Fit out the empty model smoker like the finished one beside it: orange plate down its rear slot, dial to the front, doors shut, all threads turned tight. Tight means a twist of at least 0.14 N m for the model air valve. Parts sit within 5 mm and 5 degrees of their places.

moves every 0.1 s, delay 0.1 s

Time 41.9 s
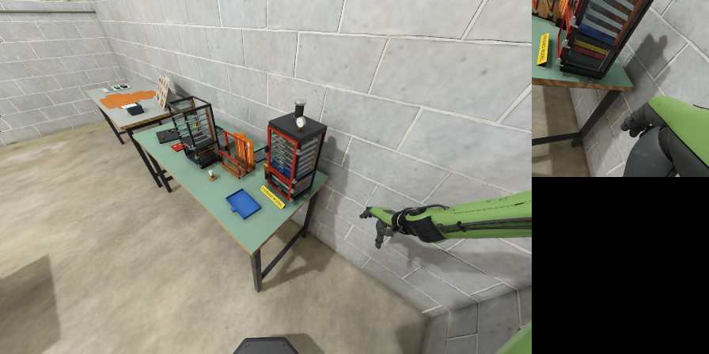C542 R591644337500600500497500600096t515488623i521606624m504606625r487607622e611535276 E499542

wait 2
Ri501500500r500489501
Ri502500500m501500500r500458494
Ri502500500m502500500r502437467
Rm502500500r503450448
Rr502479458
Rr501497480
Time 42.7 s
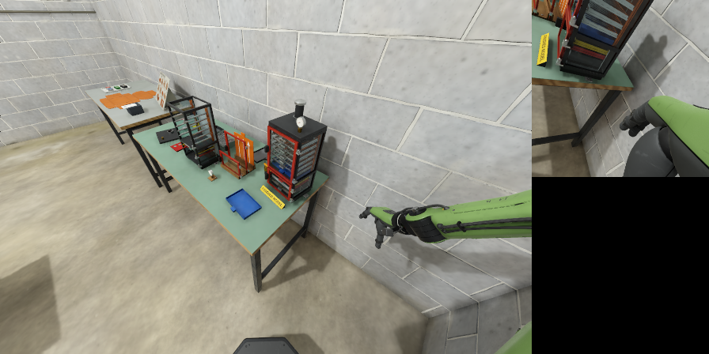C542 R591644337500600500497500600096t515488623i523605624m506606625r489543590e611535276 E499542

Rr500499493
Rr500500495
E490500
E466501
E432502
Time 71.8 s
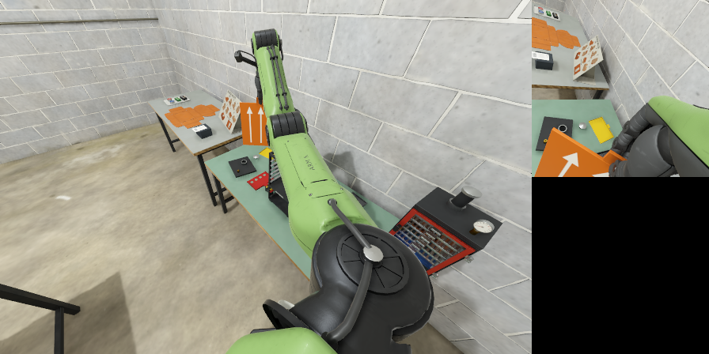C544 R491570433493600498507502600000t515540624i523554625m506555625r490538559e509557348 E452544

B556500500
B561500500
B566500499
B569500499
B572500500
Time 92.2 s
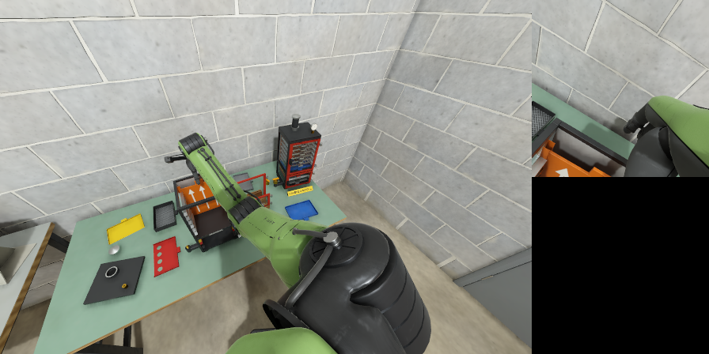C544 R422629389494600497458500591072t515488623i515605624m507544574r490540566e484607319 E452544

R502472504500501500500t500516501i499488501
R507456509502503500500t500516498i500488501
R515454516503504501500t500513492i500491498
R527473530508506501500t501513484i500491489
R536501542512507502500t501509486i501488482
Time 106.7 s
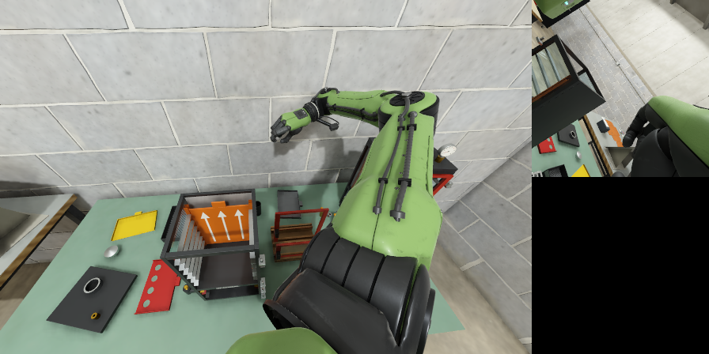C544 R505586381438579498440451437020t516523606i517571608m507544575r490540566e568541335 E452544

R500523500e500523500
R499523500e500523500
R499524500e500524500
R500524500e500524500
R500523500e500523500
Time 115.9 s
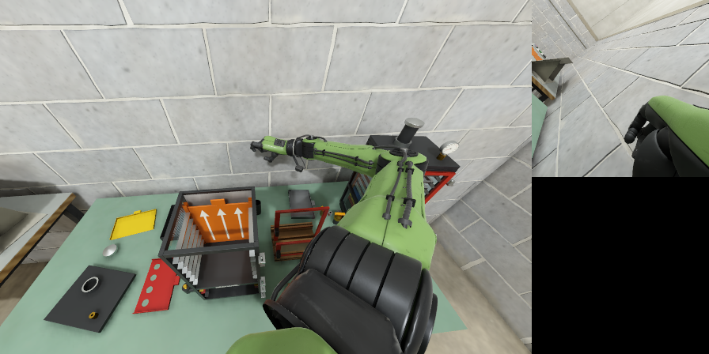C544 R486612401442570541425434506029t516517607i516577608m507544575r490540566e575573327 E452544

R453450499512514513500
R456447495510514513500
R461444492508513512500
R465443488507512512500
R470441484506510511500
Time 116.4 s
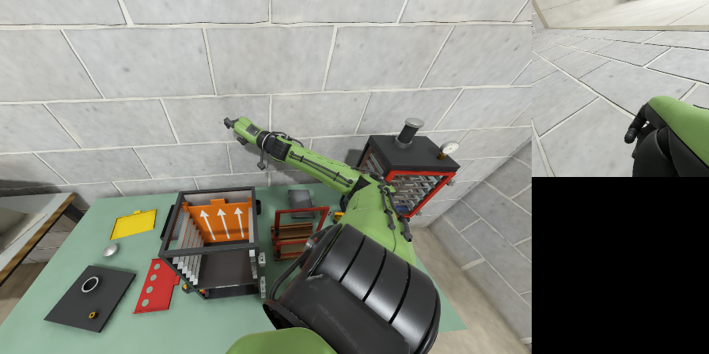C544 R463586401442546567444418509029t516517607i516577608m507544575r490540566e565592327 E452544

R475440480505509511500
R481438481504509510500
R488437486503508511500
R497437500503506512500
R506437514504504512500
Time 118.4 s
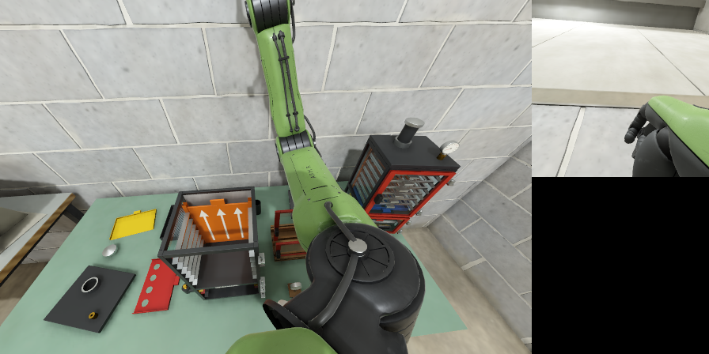C544 R475466397445483582531405501029t516517607i516577608m507544575r490540566e513568347 E452544

R479470443499490505500
R482472441500490504500
R483474440501489503500
R485477440501490502500
R489480443501490502500
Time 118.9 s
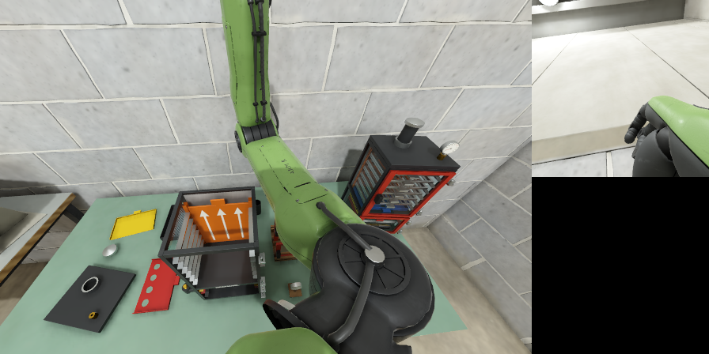C544 R464450368433479571539408509029t516517607i516577608m507544575r490540566e489556342 E452544

R493485454502492501500
R496490468501494501500
R497496484
R499499495500499500500
R499500500
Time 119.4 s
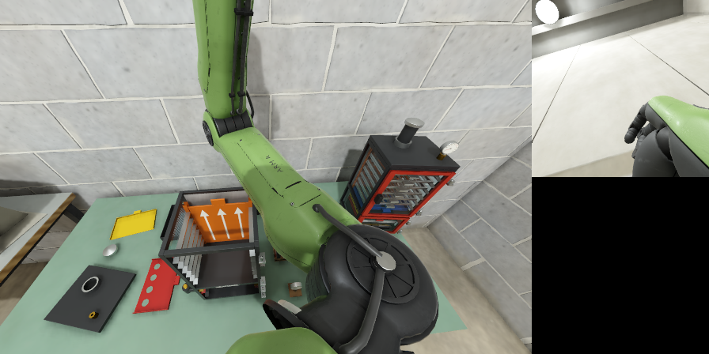C544 R461443347425476562539409512029t516517607i516577608m507544575r490540566e477547336 E452544

hold
hold
hold
B498500500
B492500500
B482500500
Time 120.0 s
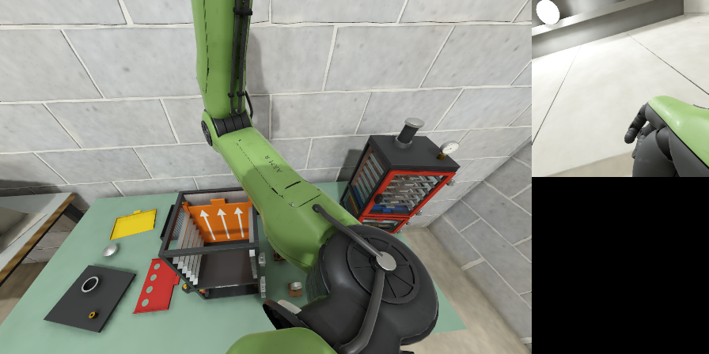C544 R461443347425476562539409512029t516517607i516577608m507544575r490540566e477547336 E452544

B472500500
B463500500
B454500499
B447500499
B440500499
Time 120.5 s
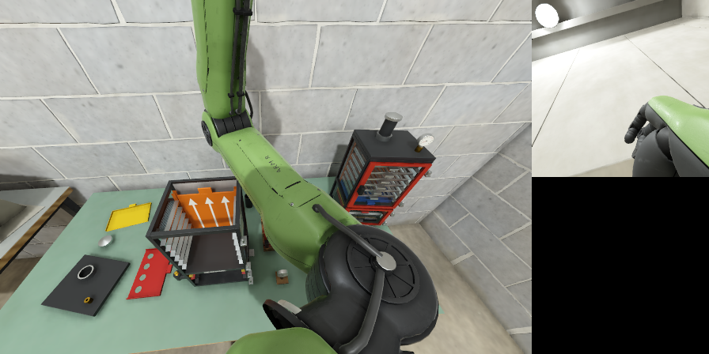C544 R461443347425476562539409512029t516517607i516577608m507544575r490540566e475547337 E452544

B435500499
B431500499
B428500499
B426500499
B426500499
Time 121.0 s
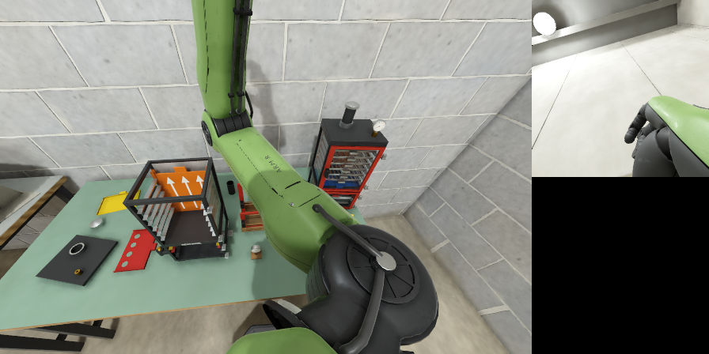C544 R461443347425476562539409512029t516517607i516577608m507544575r490540566e474547338 E452544

B427500499
B430500499
B434500499
B439500499
B444500499
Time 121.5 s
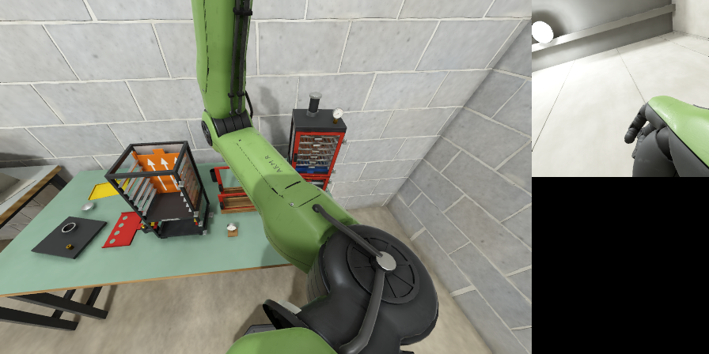C544 R461443347425476562539409512029t516517607i516577608m507544575r490540566e474547338 E452544

B452500500
B460500500
B469500500
B478500500
B489500500
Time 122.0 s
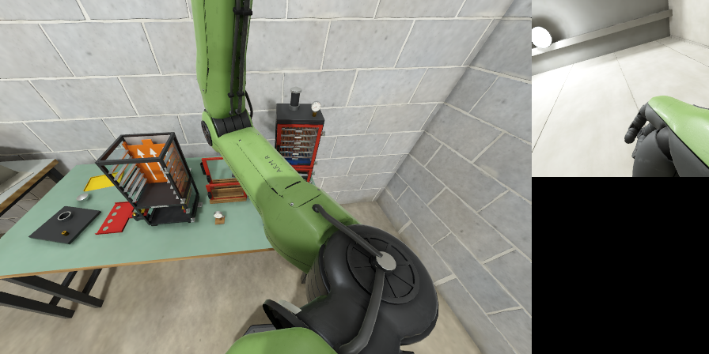C544 R461443347425476562539409512029t516517607i516577608m507544575r490540566e475547337 E452544

hold
hold
hold
hold
hold
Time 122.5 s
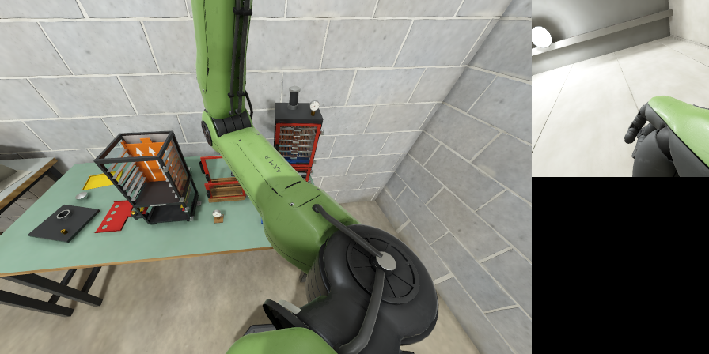C544 R461443347425477562539409512029t516517607i516577608m507544575r490540566e477547335 E452544

hold
hold
hold
B500500497
B500500488
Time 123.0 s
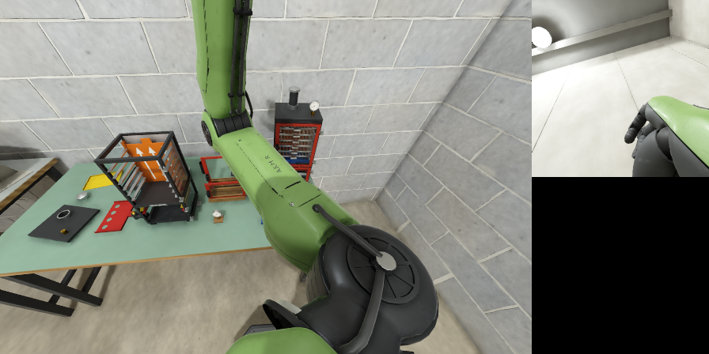C544 R461443347425476562539409512029t516517607i516577608m507544575r490540566e477547336 E452544

B500500473
B500500458
R503500501 B500500446
B500500436
B500500428
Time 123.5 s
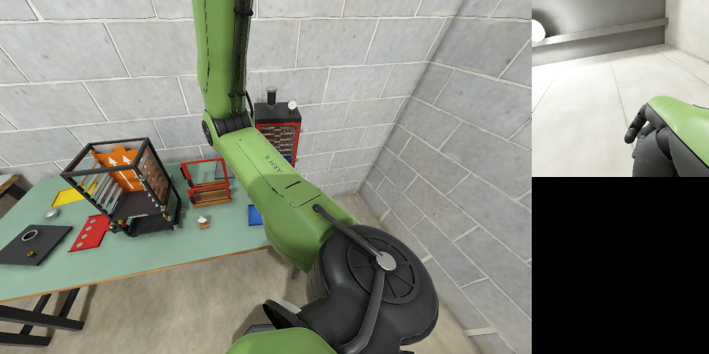C544 R461443347426476562539409512029t516517607i516577608m507544575r490540566e474547335 E452544

B500500423
B500500420
B500500421
B500500424
B500500431
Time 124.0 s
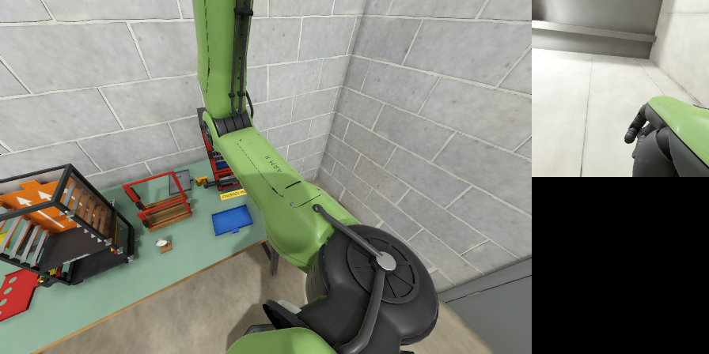C544 R461443347426476562539409512029t516517607i516577608m507544575r490540566e474547335 E452544

B500500439
B500500450
B500500462
B500500476
R498500499
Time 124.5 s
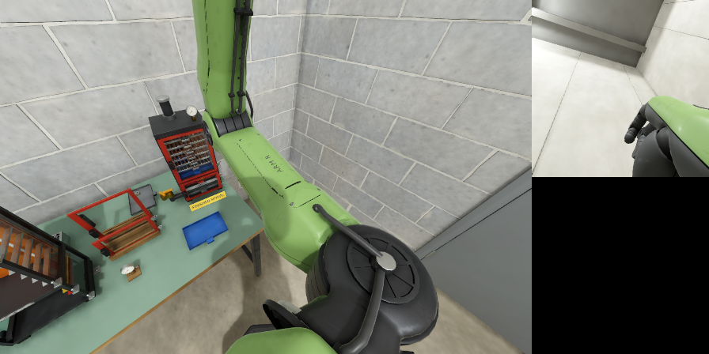C544 R461443347426476562539409512029t516517607i516577608m507544575r490540566e475547335 E452544

hold
hold
hold
hold
hold
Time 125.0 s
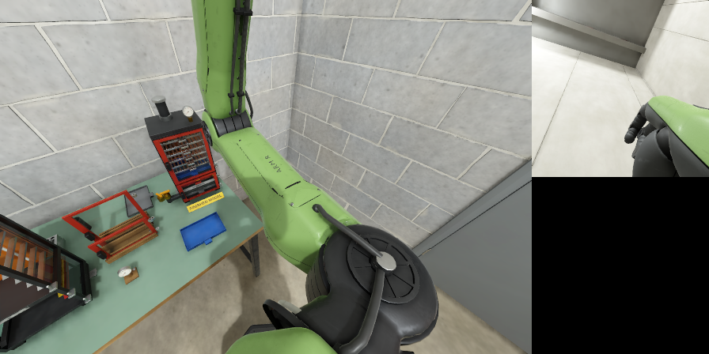C544 R461443347425476562539409512029t516517607i516577608m507544575r490540566e477547336 E452544

B503500502
B512500506
B524500513
B537501520
B548501526
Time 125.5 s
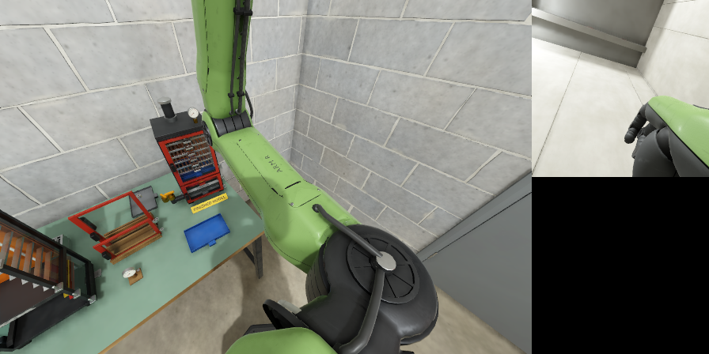C544 R461443347425476562539409512029t516517607i516577608m507544575r490540566e477547336 E452544

R494501503 B557502530
B563502533
B567502536
B569502536
B569502537
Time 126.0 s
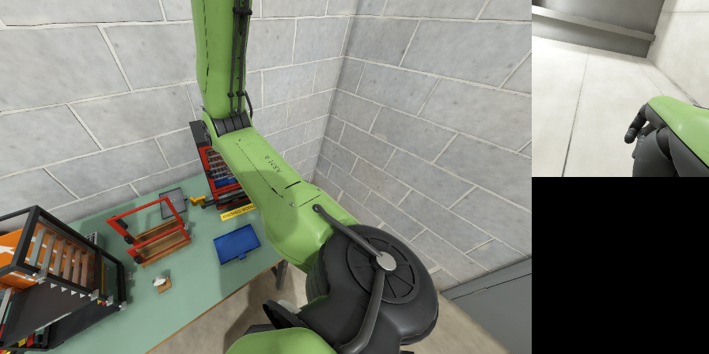C544 R461443347425476562539409512029t516517607i516577608m507544575r490540566e480547334 E452544

B567502536
B561502533
B554502530
B544501524
B534501517
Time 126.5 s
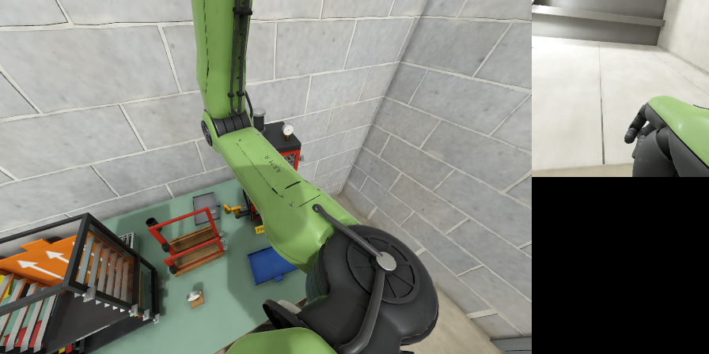C544 R460443347425477562539409512029t516517607i516577608m507544575r490540566e480547334 E452544

R504499497 B522501510
R504499497 B510500505
hold
hold
hold
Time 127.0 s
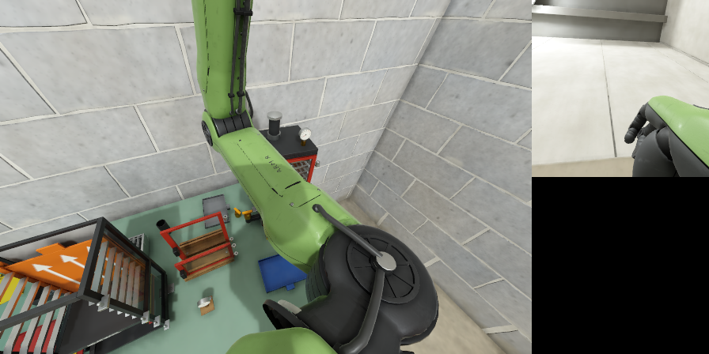C544 R461443347425476562539409512029t516517607i516577608m507544575r490540566e477547336 E452544

hold
hold
R491508507498499498500
R483516512496499497500
R471527521494498494500
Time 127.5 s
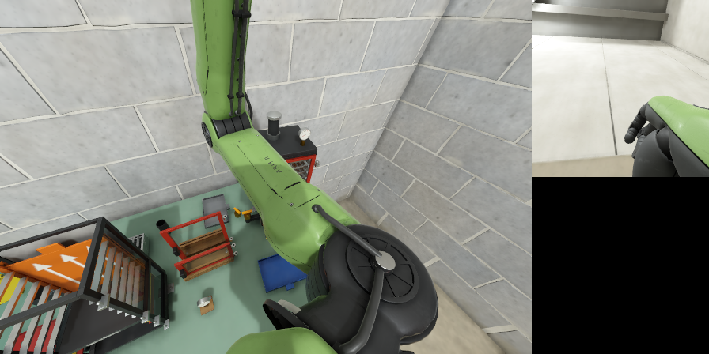C544 R459445349425479562538408514029t516517607i516577608m507544575r490540566e476548336 E452544

R462536526493498493500
R458544529491497492500
R459547528491497492500
R461549525491497492500
R463550523491497491500
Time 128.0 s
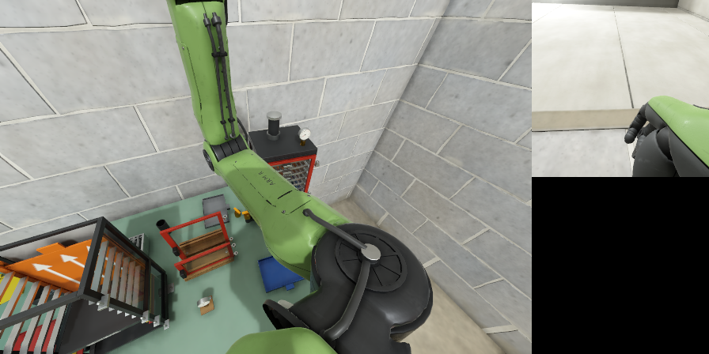C544 R440466362420497560525407528029t516517607i516577608m507544575r490540566e474562334 E452544

R464553522490498491500
R466555521491497492500
R468557519491497492500
R470558517490498492500
R472559514490498492500
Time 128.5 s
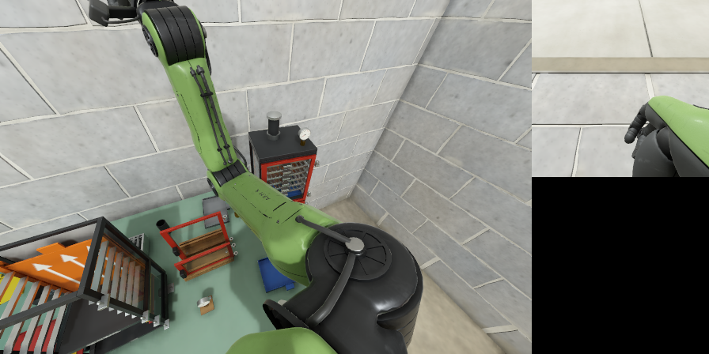C544 R422495372419518555510411544029t516517607i516577608m507544575r490540566e473579329 E452544

R474561512491498492500
R476562511491498493500
R478563509490498493500
R479564507490498493500
R481565505490498492500
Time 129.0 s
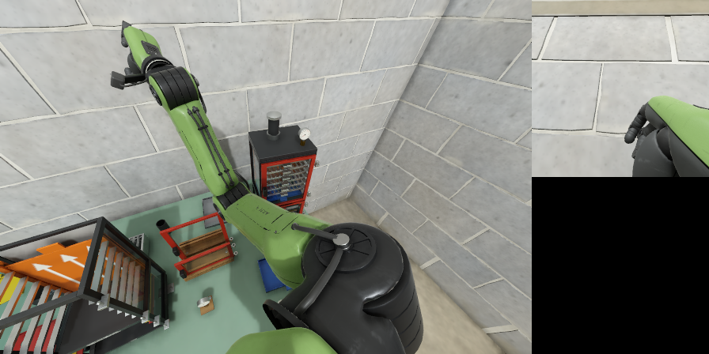C544 R410528378420538547497419559029t516517607i516577608m507544575r490540566e475595323 E452544

R485566504491499492500
R488567504491499491500
R493567504490500490500
R498566506490501488500
R504566508490502487500
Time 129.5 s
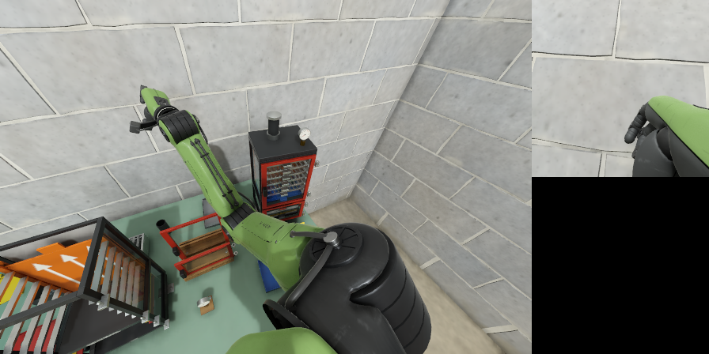C544 R404562380427557538484432571029t516517607i516577608m507544575r490540566e480608315 E452544

R509565509490502485500
R513565508490502484500
R516564507491502484500
R519564506491502484500
R521563504490503484500
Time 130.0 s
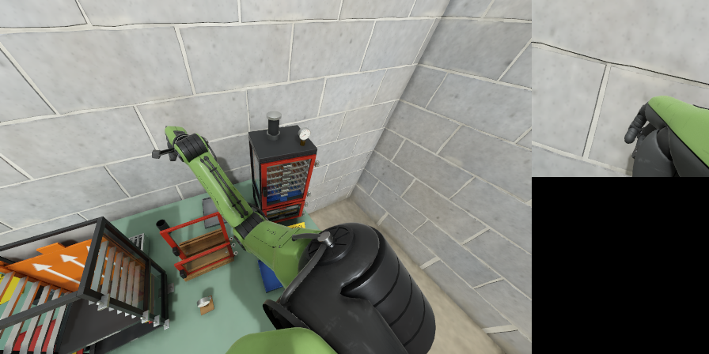C544 R410597384447579529471450582029t516517607i516577608m507544575r490540566e488616312 E452544

R524562502490503484500
R527561500490502484500
R530560498490502484500
R532559497490502484500
R534558495490502484500
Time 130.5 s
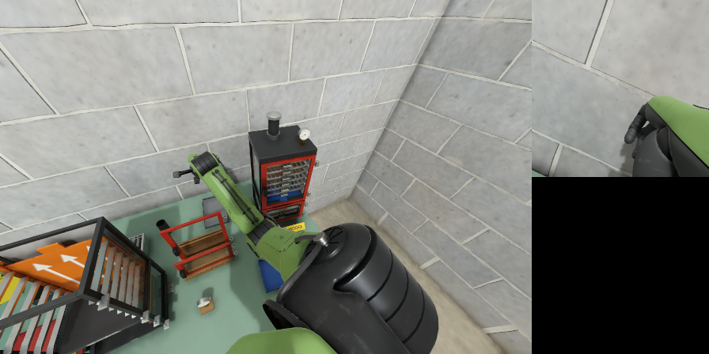C544 R425629383472595515464475590029t516517607i516577608m507544575r490540566e496621310 E452544

R535557494490502484500
R535557495491502486500
R534557499492503488500
R527558507494503492500
R520555514497503496500
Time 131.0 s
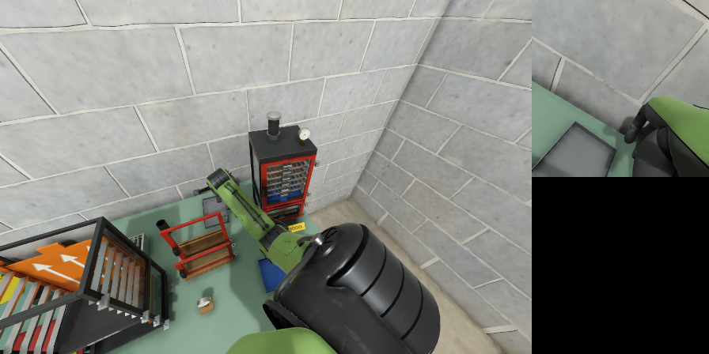C544 R443659381496600500465498593029t516517607i516577608m507544575r490540566e505626308 E452544

R514544514500503499500
R510529510
R506515505
R503506502
hold
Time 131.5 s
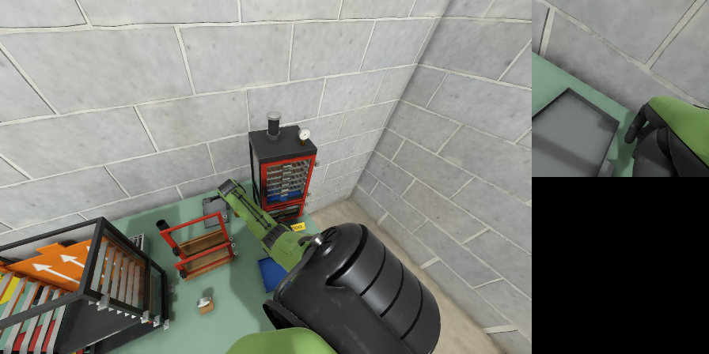C544 R448676386498600499467500595029t516517607i516577608m507544575r490540566e508626309 E452544

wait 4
R500500500
hold
hold
R501504500500501500500
R502509500499501500500
R501513500
R499515500500500501500
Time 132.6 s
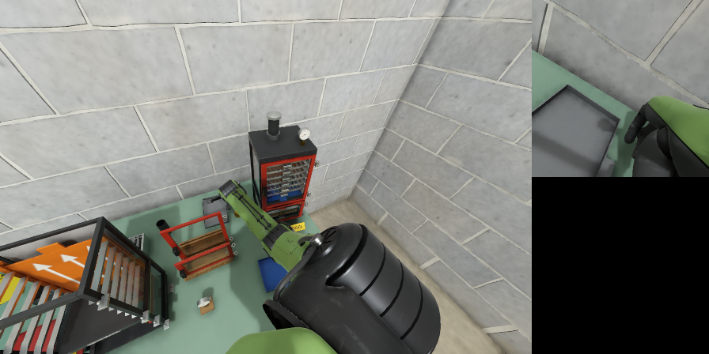C544 R449678386498600499468500595029t516517607i516577608m507544575r490540566e508626309 E452544

R499516499500500502500
R499516499
R499516499
R499513499500500501500
R500509498
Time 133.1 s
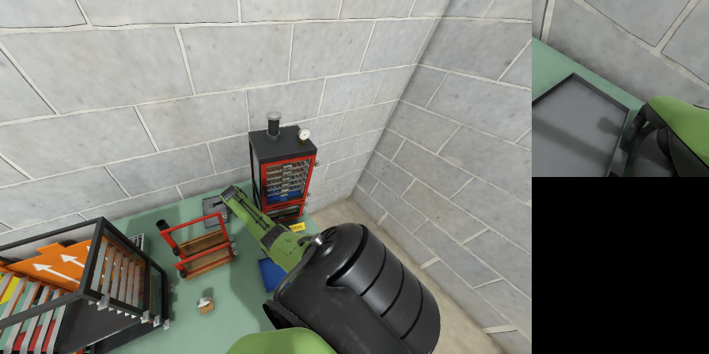C544 R449686386496600498468500595029t516517607i516577608m507544575r490540566e506625309 E452544

hold
hold
hold
Rt500504500i500496500
Rt501505500i501495500
hold
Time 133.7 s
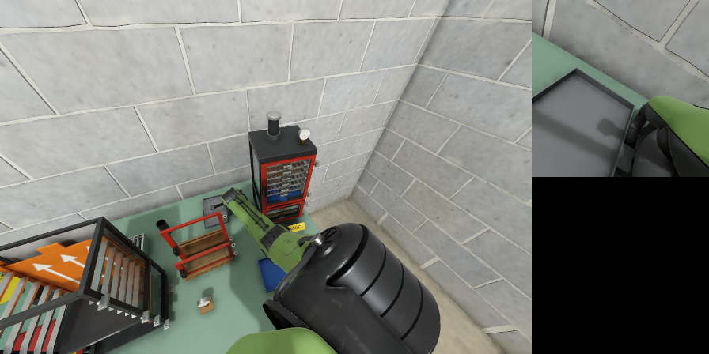C544 R448688386495600498468500595028t516517607i516577607m507544575r490540566e506626308 E452544

Rt501503500i501495500
Ri500495500
Ri500495500
Rt500501500i500495501
Rt500504500i500495501
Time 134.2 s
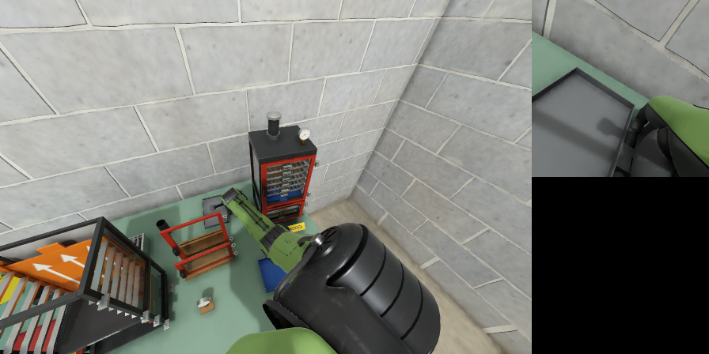C544 R449688385496600498468500595019t517522606i517569607m507544575r490540566e506626308 E452544

Ri500495500
Rt500502499i500497499
Rt501508497i502492496m500500497r500500498
Rt502515494i503486492r500500497
Rt501516494i503484492m500500497r500500497
Rt501518493i503482491m500500497r500500497
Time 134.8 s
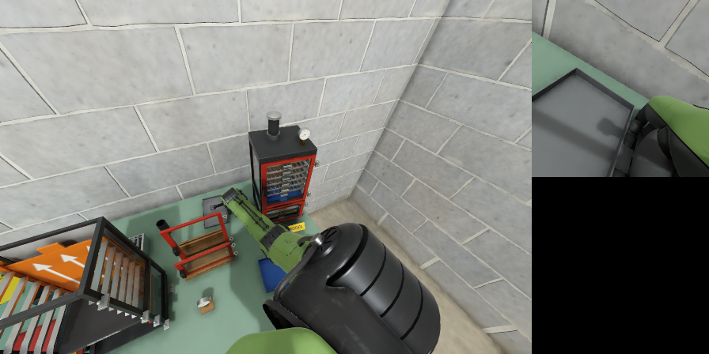C544 R449688386496600498468500595015t517525607i518566608m507544572r490540564e506626308 E452544

Rm500500497r500500497
Rm500500497r500500497
Rm500500497r500501497
Rr500498498
hold
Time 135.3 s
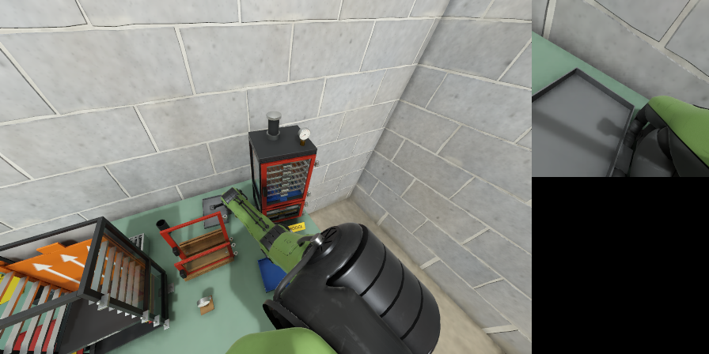C544 R448688386496600498468500595015t517525607i518566608m507544568r490540560e506626308 E452544

Rm500500499
Rr500499500
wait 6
R498493501
R496484501
R495477501
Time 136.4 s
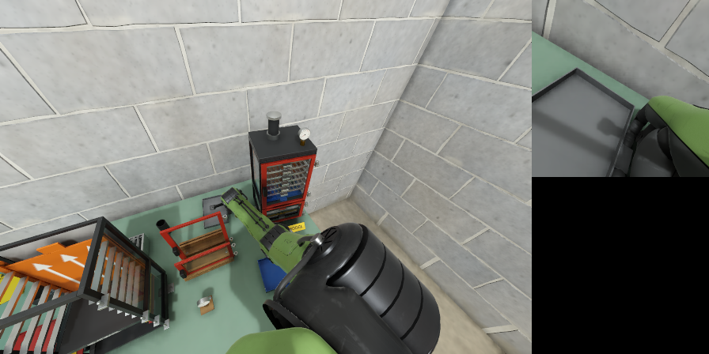C544 R448687385496600498468501595015t517525607i518566608m507544566r490538559e506626308 E452544

R495476499
R494476497
R492476497
R488475496499500501500
R485473496
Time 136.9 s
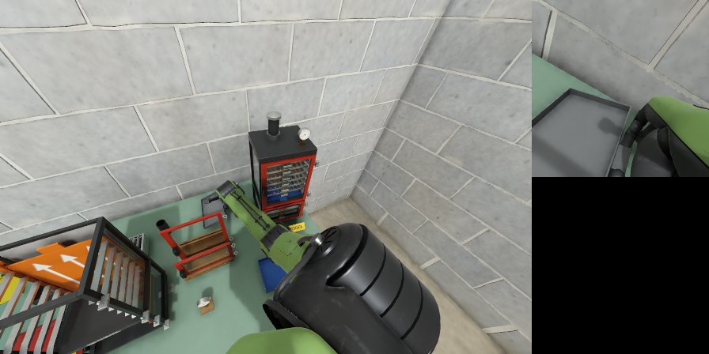C544 R446676385496600498468500595015t517525607i518566608m507544566r490538559e506626308 E452544

R484472495499500502500
R486471495
R488469495500500502500
R490468496
R493471497
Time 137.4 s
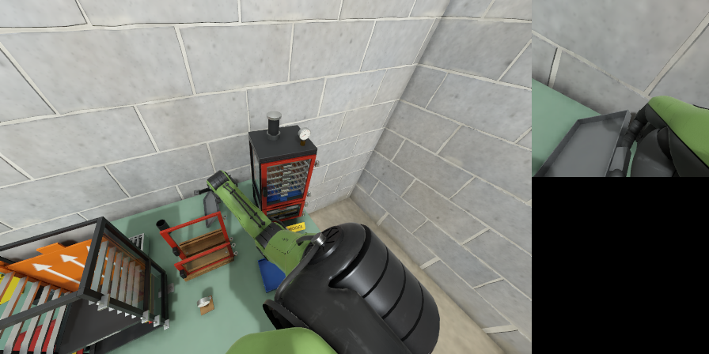C544 R439661383493600497468500595015t517525607i518566608m507544566r490538559e503624309 E452544

R495476498
R497486499
hold
hold
R500499499
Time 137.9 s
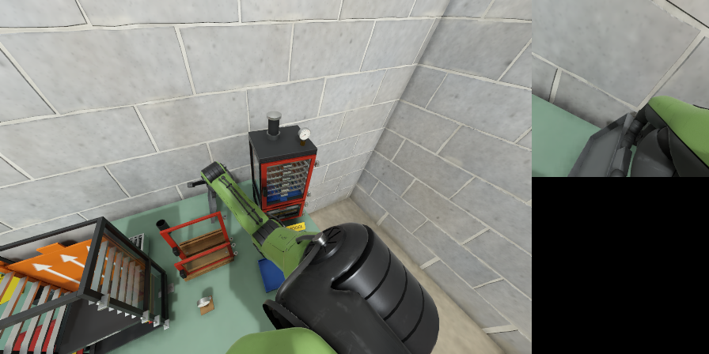C544 R437652382493600497468500595015t517525608i518566608m507544566r490538559e501622311 E452544

hold
hold
E503500
E520499
E549497
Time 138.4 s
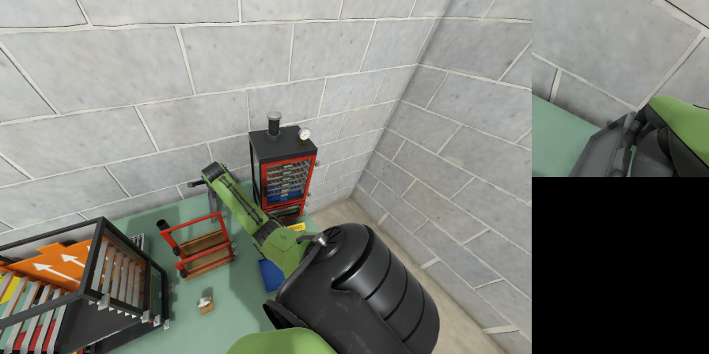C544 R438652382493600497469500595015t517525608i518566608m507544566r490538559e501623311 E453544

E580496
E597495
E593495
E566496
hold
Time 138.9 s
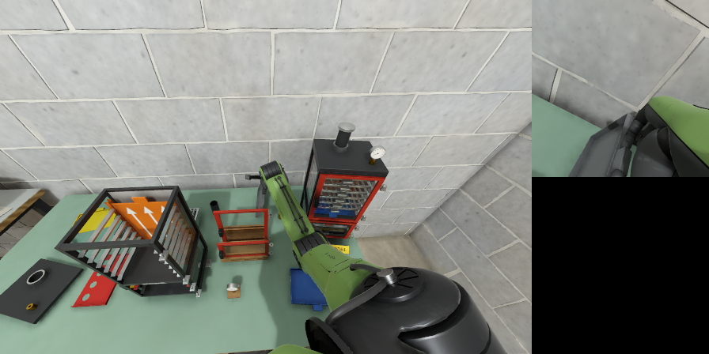C542 R502652393492600500508500600015t517525608i518566608m507544566r490538559e532623303 E475543

hold
hold
hold
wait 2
R495489502500501502500
R490477504501502503500
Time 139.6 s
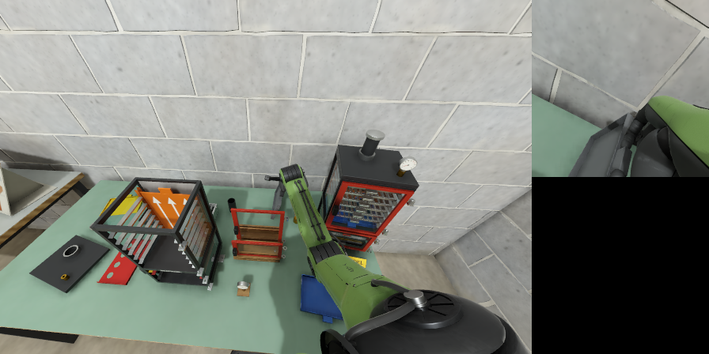C542 R516652392492600501516500599015t517525608i518566608m507544566r490538559e538623299 E480543

R484462505502503505500
R482455504502504506500
R480448504502504507500
R481448502502504508500
R481447500502505508500
